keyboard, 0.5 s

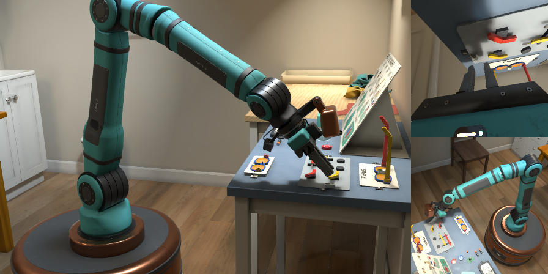R 287 384 1050, 62 76 -17, 26 0 97, 22. Camera 432, -1 27 96, 100 3 0

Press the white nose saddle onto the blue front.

> d3 f2 s2 q1
